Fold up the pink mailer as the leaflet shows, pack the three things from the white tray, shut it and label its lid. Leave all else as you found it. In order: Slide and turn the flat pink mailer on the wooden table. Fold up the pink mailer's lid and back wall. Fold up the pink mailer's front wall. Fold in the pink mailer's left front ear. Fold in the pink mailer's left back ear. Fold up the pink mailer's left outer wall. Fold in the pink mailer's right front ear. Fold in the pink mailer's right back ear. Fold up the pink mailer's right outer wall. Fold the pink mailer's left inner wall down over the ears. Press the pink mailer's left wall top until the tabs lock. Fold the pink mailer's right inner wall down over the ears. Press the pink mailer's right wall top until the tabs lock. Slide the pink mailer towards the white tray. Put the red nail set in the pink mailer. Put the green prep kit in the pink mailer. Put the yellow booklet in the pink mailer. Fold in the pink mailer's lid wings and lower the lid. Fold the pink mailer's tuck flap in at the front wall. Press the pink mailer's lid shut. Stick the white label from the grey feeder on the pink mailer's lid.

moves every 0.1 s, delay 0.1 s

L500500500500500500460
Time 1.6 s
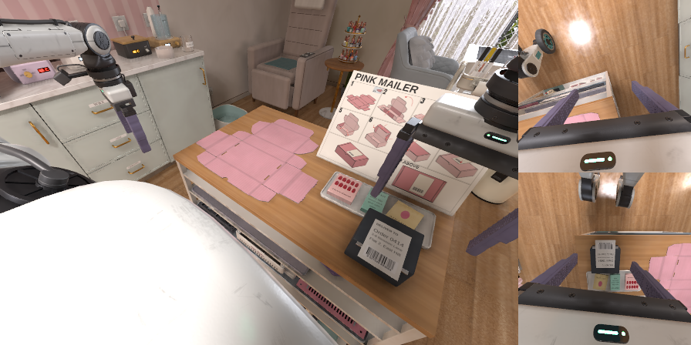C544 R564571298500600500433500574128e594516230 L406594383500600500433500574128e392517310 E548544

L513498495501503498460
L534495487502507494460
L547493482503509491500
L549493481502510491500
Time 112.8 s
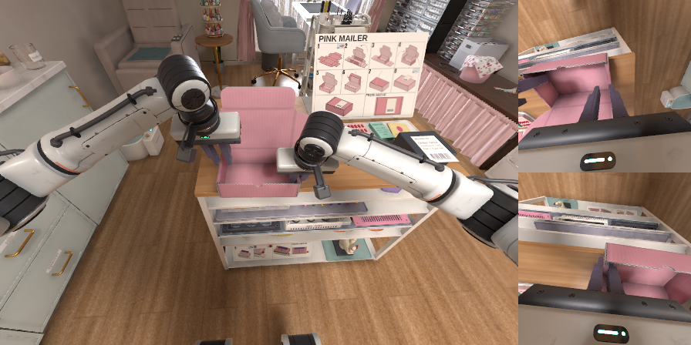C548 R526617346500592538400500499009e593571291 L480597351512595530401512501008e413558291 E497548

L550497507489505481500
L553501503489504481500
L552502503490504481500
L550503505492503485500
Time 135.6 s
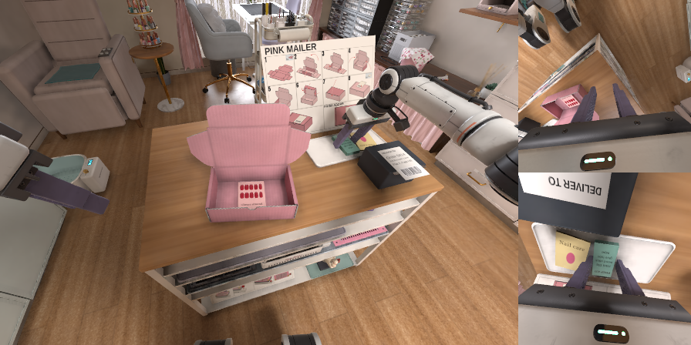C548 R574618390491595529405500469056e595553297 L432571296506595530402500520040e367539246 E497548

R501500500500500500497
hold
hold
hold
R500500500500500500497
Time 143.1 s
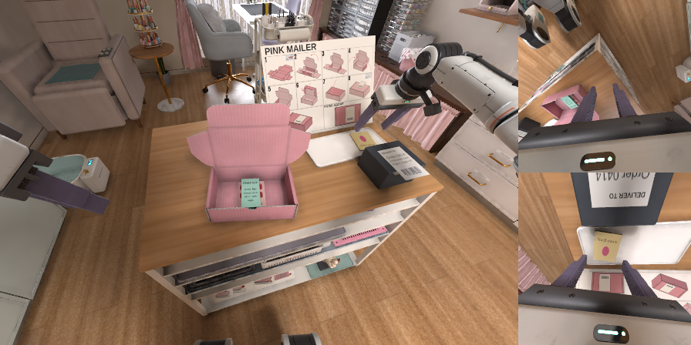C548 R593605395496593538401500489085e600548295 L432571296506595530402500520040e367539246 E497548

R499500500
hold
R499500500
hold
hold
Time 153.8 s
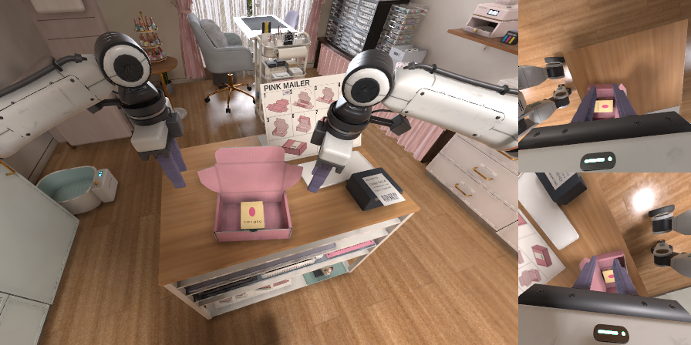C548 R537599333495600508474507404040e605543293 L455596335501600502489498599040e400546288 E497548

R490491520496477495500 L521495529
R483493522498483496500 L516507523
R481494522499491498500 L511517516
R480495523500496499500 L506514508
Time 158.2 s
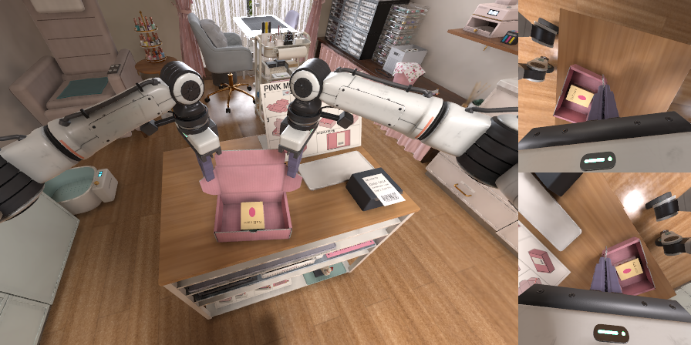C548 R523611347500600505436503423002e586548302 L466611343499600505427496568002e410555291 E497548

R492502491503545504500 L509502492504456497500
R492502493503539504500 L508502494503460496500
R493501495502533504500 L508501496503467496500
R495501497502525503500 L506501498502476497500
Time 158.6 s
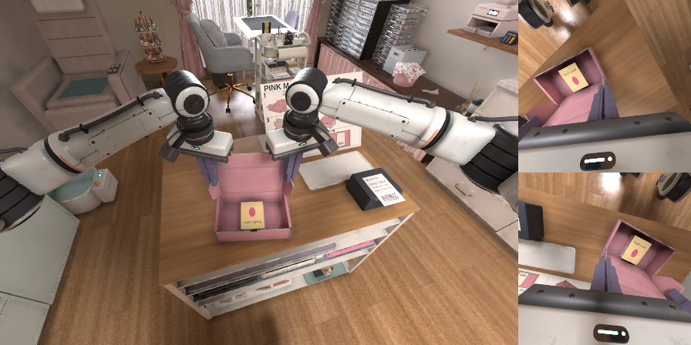C548 R520611343500599511403502476002e586551301 L469611340499599511401498511002e410559290 E497548

R497501497502516502500 L504501498503484498500
R498503493508508502500 L502503494508492499500
R500506489514502502500 L501506489514497500500
R501508486517500501500e520507490 L501508486517499501500
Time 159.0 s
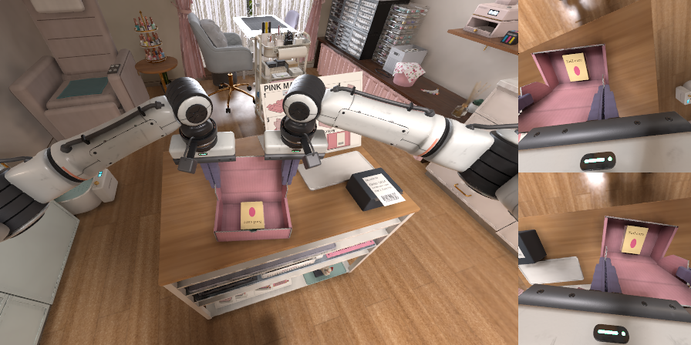C548 R519612341499598521400500497002e590554299 L471612338499598521400501490002e406563287 E497548

R501509487517500501500e516506491 L501509487517500501500
R501510488517500501500 L501510488517500501500
R501511488516500501500 L501510488517500502500
R500511488516500501500 L500511489517500502500e493511490
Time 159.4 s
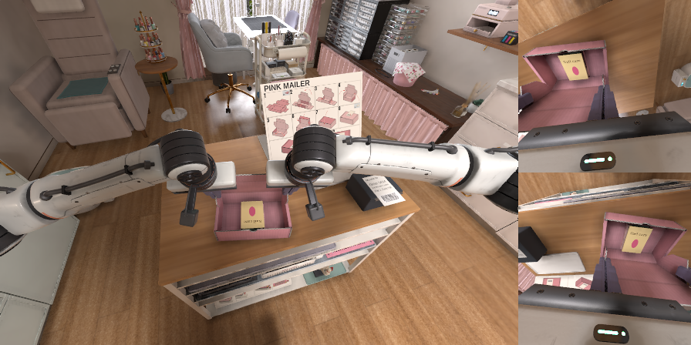C548 R519616335498588547400499497002e596558295 L471616332497588547400502490002e401569281 E497548

R500512489516500501500 L501512490517500501500
R500513490517500501500 L500512491517500501500
R500514491517500501500 L501513492517500501500
R500514493516500501500 L501513493517500501500
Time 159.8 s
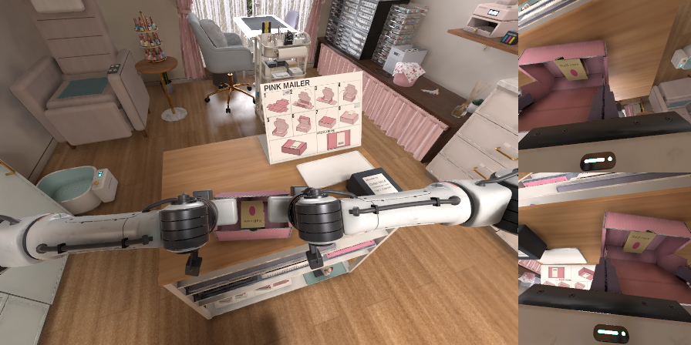C548 R520621330496572569400498497002e596567291 L471621327496572569400502491002e399575275 E497548

R500514494517500501500e495520492 L500514494517500501500
R500515494517500501500e493520492 L501514495517500501500
R500515495515500501500e493520491 L501514496516500501500
R499509497509499501500e496512494 L501508498510500501500
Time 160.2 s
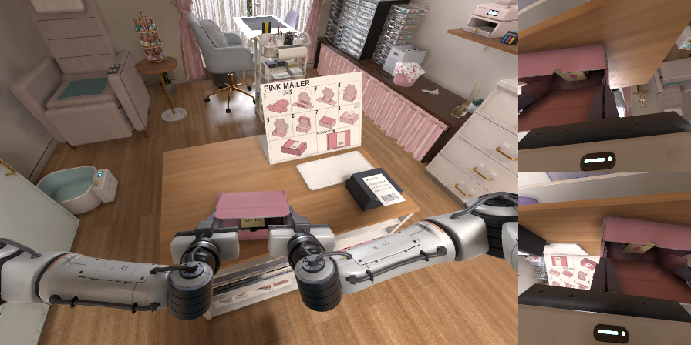C548 R520628327495551586400497496002e593577287 L472628324495551586400503492002e401584270 E497548

R499503499
hold
hold
R499500500499500500510
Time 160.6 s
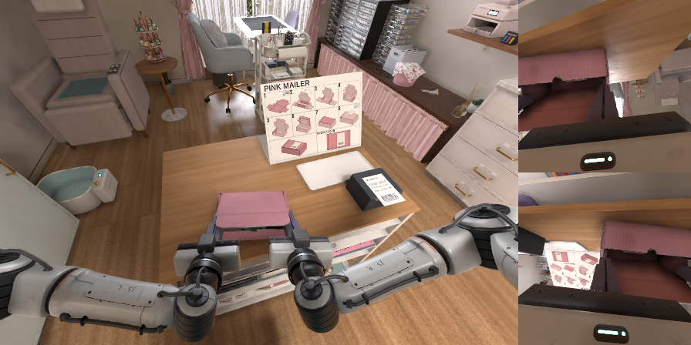C548 R520629327495546589400497496002e593578286 L472629324495547588400503492002e402585269 E497548

hold
L500499501
hold
R500499500
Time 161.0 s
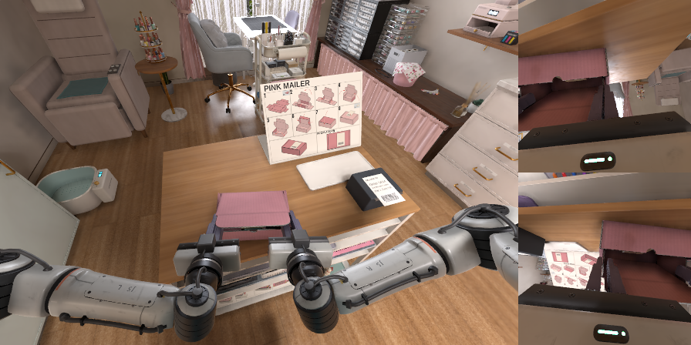C548 R520629326495547588400497496012e593578286 L472629324495547588400503492002e401585269 E497548

R501495494
R501492486
R501491482
R504491484
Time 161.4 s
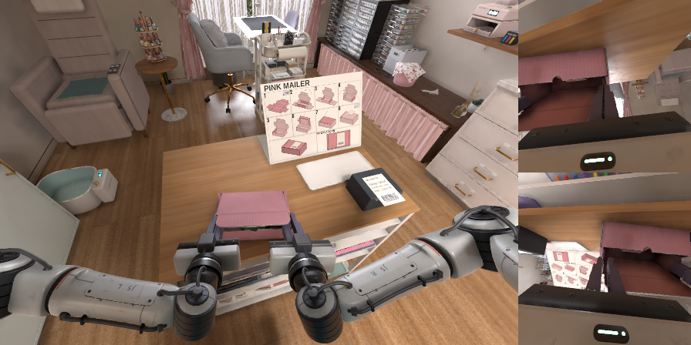C548 R520626321495547588400497496012e593579286 L472629324495547588400503492002e401584269 E497548

R520494491e518492495
R535498501500498499540e536478492
R532496512496490493540
R521492518491482487540
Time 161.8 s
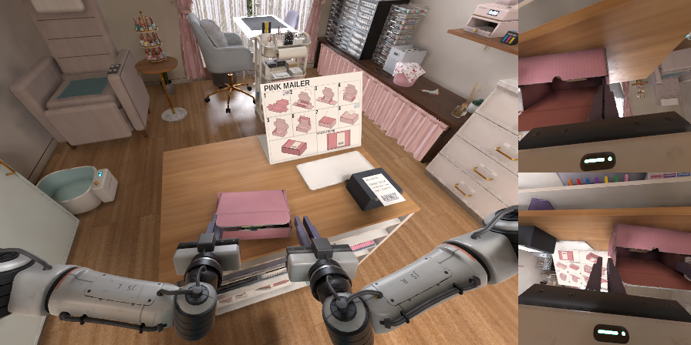C548 R531624321491550586401501489012e606569283 L472629324495547588400503492002e401584269 E497548

R515489520488478484540 L500500500
R511487518488478484534
R498482510488478485500e513449498
R485480502488478485500e499453510
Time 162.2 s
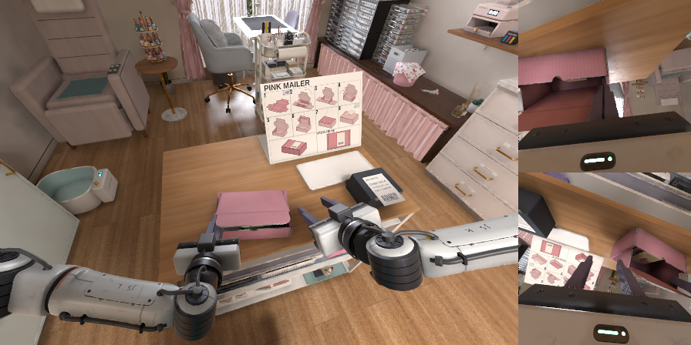C548 R535618328478567571413519455058e619545279 L472629324494547588400503492002e401584269 E497548

R477482494488478485500e486458518 Le499500500
R475484489488478484500
R475485488489477484500
R475486487488478484500
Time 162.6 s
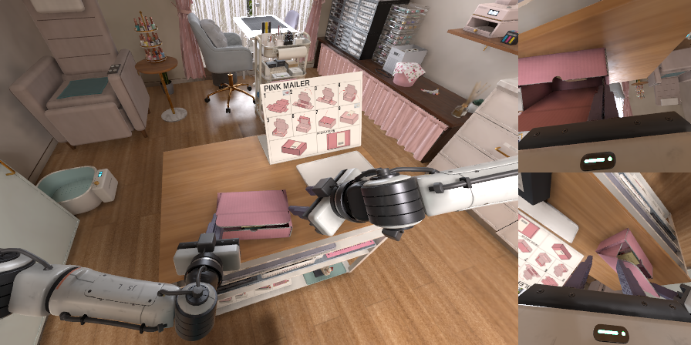C548 R524610325475583549440527425058e611527288 L472629324494547588400503492002e402584269 E497548

R475487487488478484500
R474488487488478484500
R473493488488478484500
R472499490488478485500
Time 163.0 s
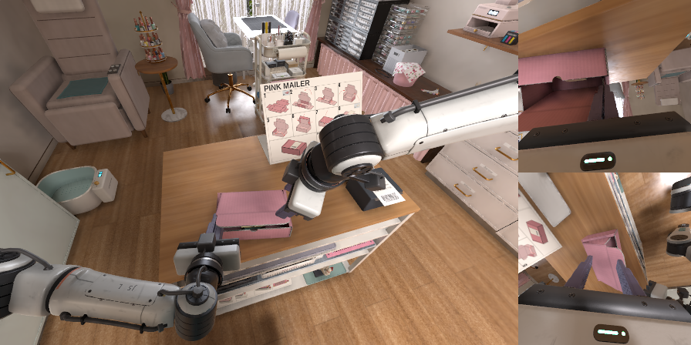C548 R512605320485595526475522406058e592514296 L472629324494547588400503492002e402584269 E497548

R473506491488478485500
R476510493489479486500
R485508496493487491500
hold
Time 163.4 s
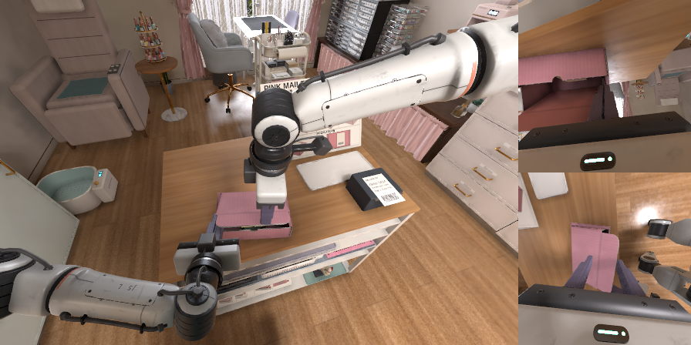C548 R503608317500600509506509401058e573516303 L472629324494547588400503492002e402584269 E497548

hold
R501500500501500501500
hold
hold
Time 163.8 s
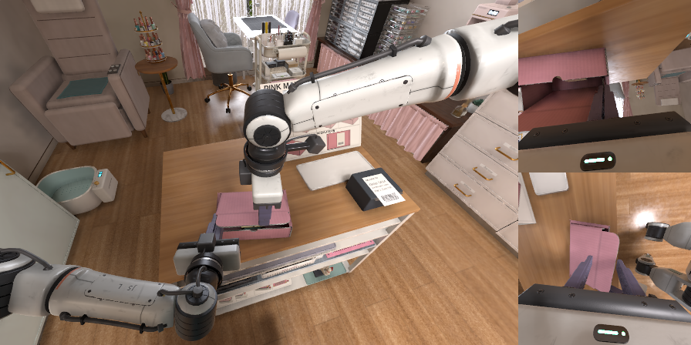C548 R502608317499600509506509401058e573516303 L472629324494547588400503492002e402584269 E497548

R501503501
R501507503500499500500
R501508504
R500508503
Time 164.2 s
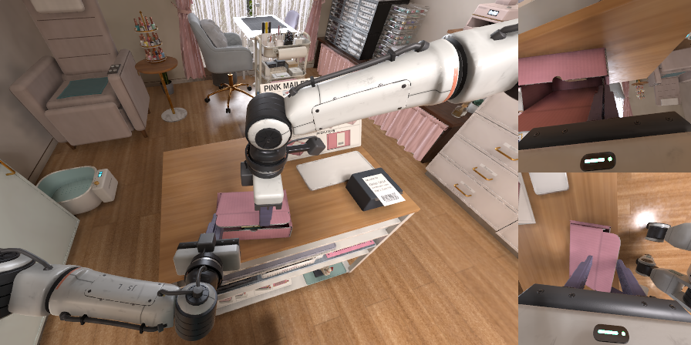C548 R503610318499600509507509401058e573517303 L472629324494547588400503492002e402584269 E497548

R500510501e497502501
R500510500 L500500500500500500510
R500506500
hold
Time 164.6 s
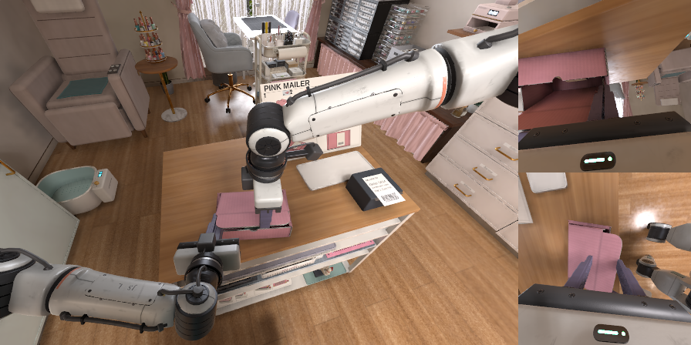C548 R503614318499600509507509401058e572518304 L472629324494547588400502492002e402584269 E497548

hold
hold
hold
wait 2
L500496493
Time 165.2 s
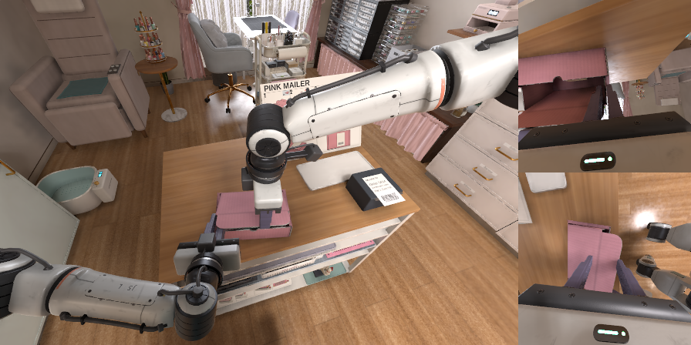C548 R503614318499600509507509401058e572518304 L472629324494547588400503492012e402584269 E497548

L499492485
L499491482e500501499
L497492484
L489495490
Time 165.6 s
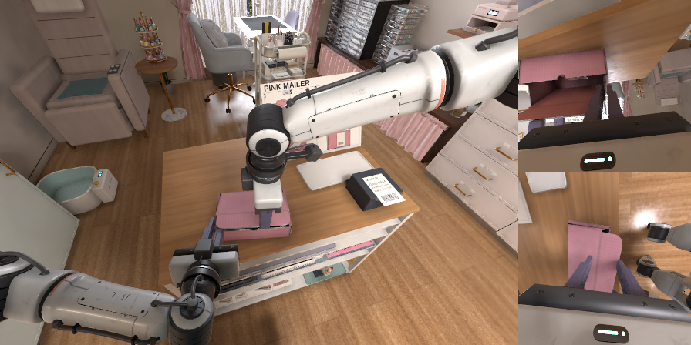C548 R503614318499600509507509401058e572518304 L472626318495547588400503493012e401585268 E497548

L479499496
L476500498
L474498500498500500500e475483490
L472489505489500499500e471468495
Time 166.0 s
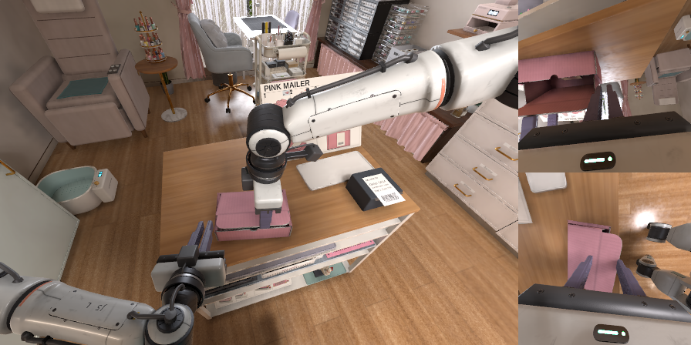C548 R503614318499600509507509401058e572518304 L463625315495547588400503492012e391580264 E497548

L470480510480500499500e466457494
L473479515476500499500e471463490
L478483520475500499540e483474494
L490497527475501499540e501484511
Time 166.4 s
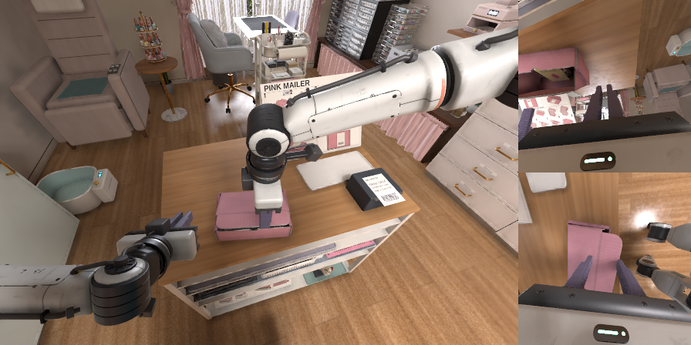C548 R503614318499600509507509401058e572518304 L450617321495571570400502491012e379564261 E497548

L504511534474501498540
L511518536474500498540
L514519534475500499540
L513518531476501499540
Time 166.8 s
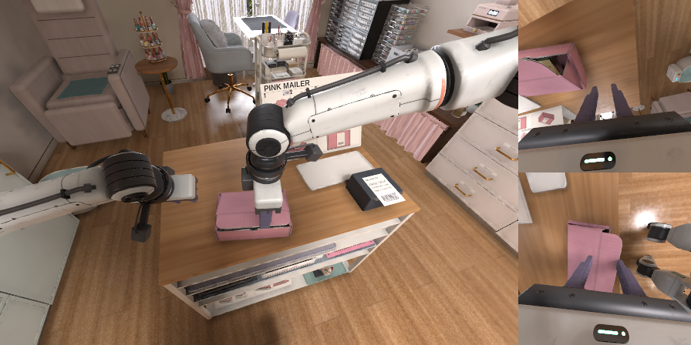C548 R503614318499600509507509401058e572518304 L451621336498593538400501492052e390562276 E497548

L512517528478501499540
L513516527482500499540
L519516528487500499525
L527515526492500500500
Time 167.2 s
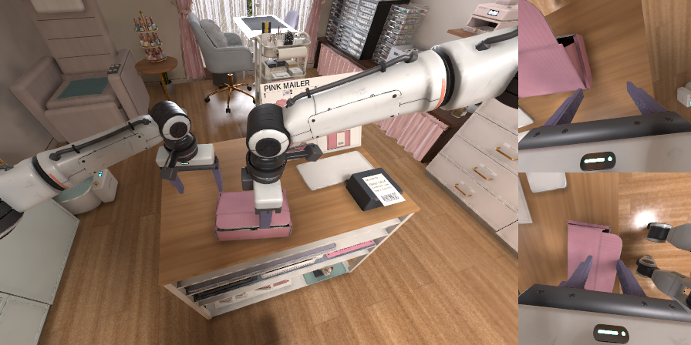C548 R503614318499600509507509401058e572518304 L458628349500600507400501493120e411561290 E497548

L536513518
L542511511500500501500
L544510506
L540515503
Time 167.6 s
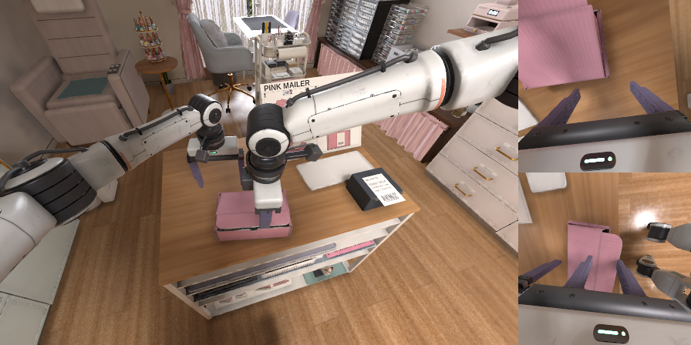C548 R503614318499600509507509401058e572518304 L475633356501600501400501493120e433561295 E497548

L529527502
L517531500
L507518497
L502505494
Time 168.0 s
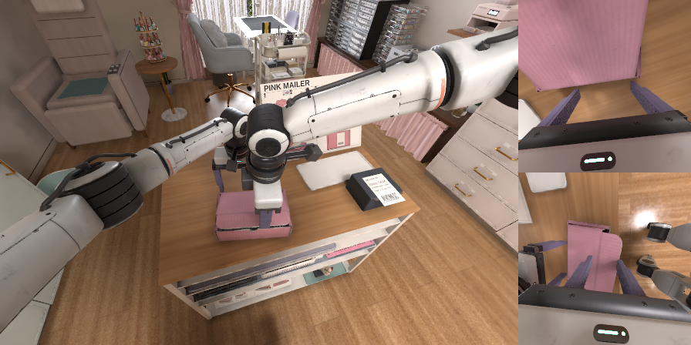C548 R503614318499600509507509401058e572518304 L486644356500600501400500493120e443565294 E497548

L500500493e489500500
L500500493
hold
L500500499
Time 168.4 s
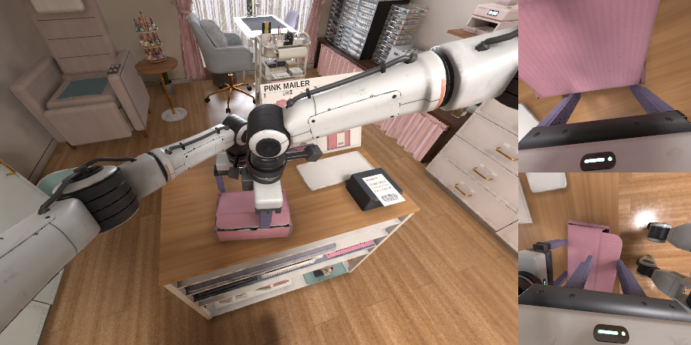C548 R503614318499600509507509401058e572518304 L487644354500600502400500493120e440565294 E497548

hold
hold
R500502499508500500500
R501504497516500501500
R501503497518500501500
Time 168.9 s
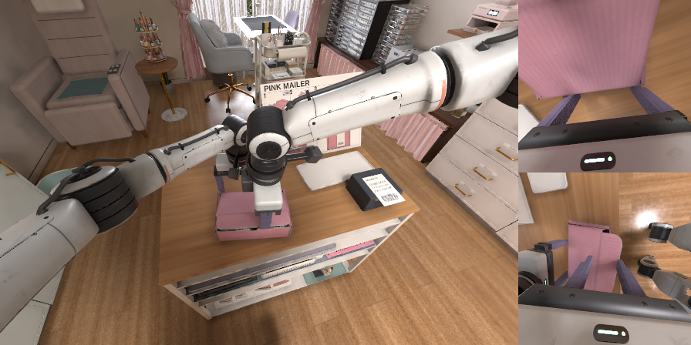C548 R503614317499598517507517402059e572516303 L486644354500600502400500493120e440565294 E497548

R501501497518500501500
R501501498518500501500
R500500499517500501500
R500499500517500501500
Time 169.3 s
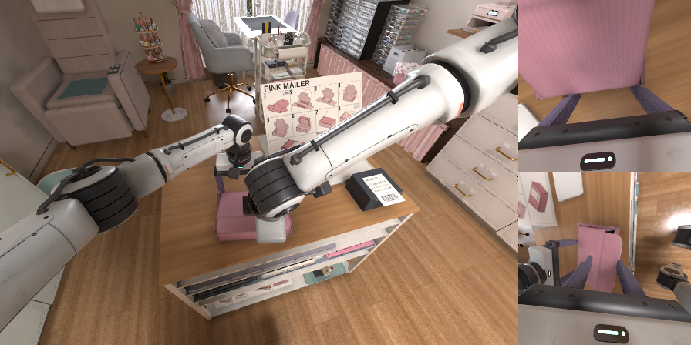C548 R503615316497590544506544410059e565514303 L486644354500600502400500492120e440565294 E497548

R500499501518500501500e475504502
R500500502517500501500
R500502503516500501500
R500503506513500501500
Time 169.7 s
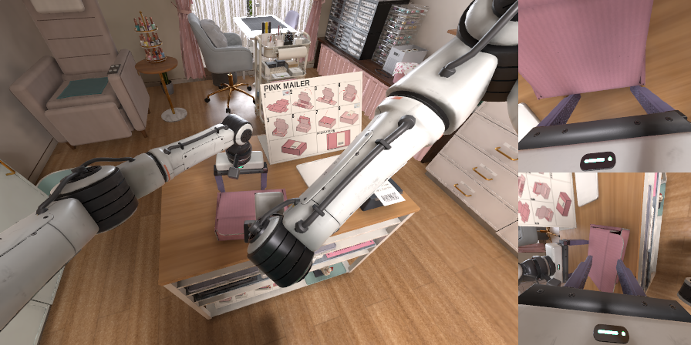C548 R503614315495576565506566425059e554518304 L486644354500600502400500492120e440565295 E497548

R499503508510500501500
R499504511507501500500
R499505514
R499506517
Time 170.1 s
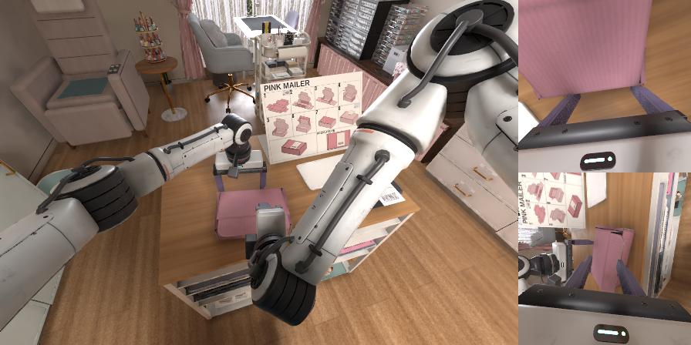C548 R503616315494568573505573432059e550521304 L486644355500600503400500491120e440565295 E497548

R500507519
R499508522e498505501
R499509523e497506501
R499510516e497508501
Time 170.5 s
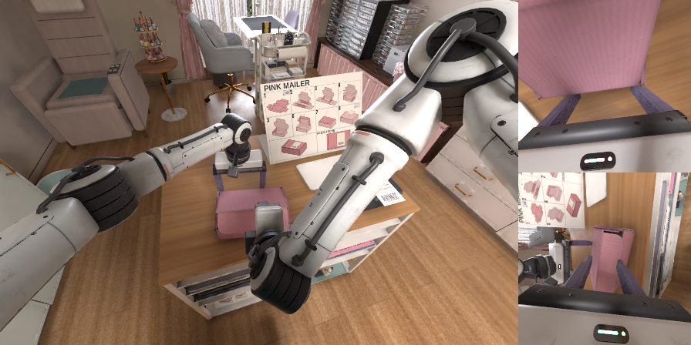C548 R503619320494568573505573432059e550523305 L486644354500600503400500492120e440565294 E497548

R499510511
R499509511
R500508510e507511503
R500505507
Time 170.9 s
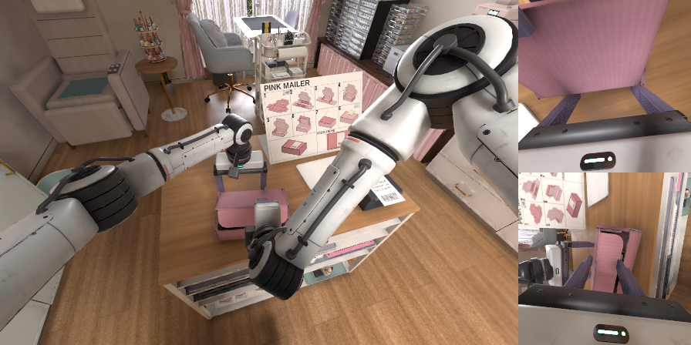C548 R502623325494567574505574433058e551526305 L486643354500600502400500492120e440565294 E497548

hold
hold
hold
R501505504490500499500
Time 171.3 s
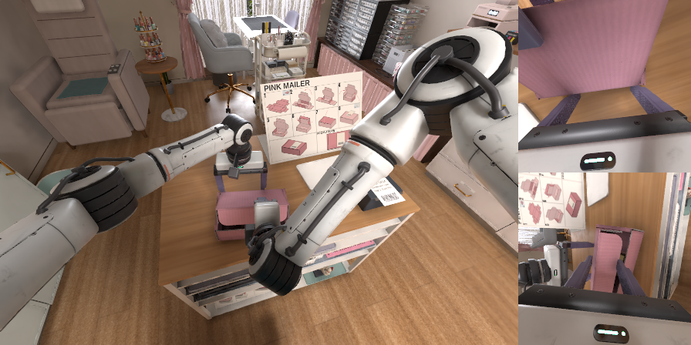C548 R502624325494567574505574433058e551527306 L486644354500600502400500492120e440565294 E497548

R501509506480500498500
R501509506477500498500
R500508505477500498500
R499506504482500499500
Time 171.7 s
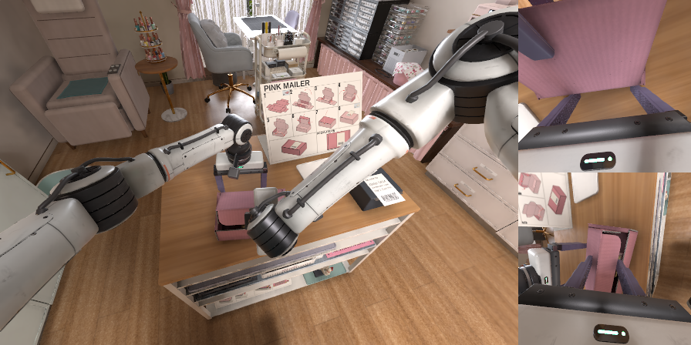C548 R503627327497585552507553415059e561521305 L486644354500600502400500492120e440565294 E497548

R499504503487501500500
R499504501489501500500
R499504501490500500500e502500500
R500505501490500500500
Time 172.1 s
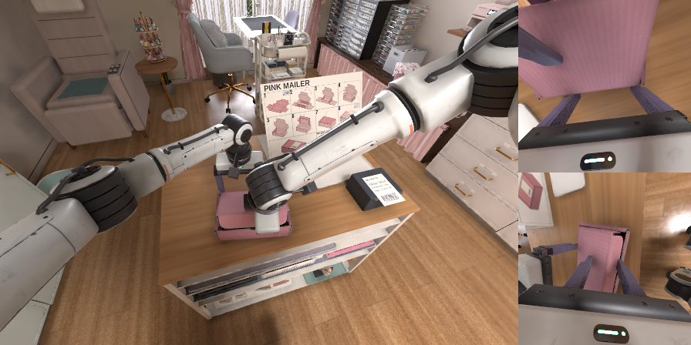C548 R502629327498594534507534406059e564520305 L486644354500600502400500492120e440565294 E497548

R499505501490500500500
R499506499490500500500
R499506498490500500514
R500505495490500500500
